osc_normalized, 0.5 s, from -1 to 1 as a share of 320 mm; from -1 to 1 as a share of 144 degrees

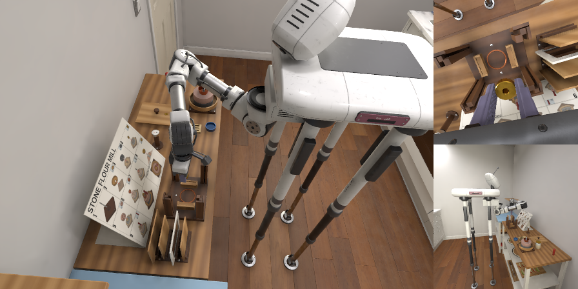R 500 209 233, 0 0 -100, 6 100 0, 28. Base. Camera 387 745 1073, 1 -63 -77, -100 -8 5

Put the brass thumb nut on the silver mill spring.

[0.164, -0.401, 0.002, -0.001, 0.000, -0.044, 1.00, 0.000, 0.000, 0.000]
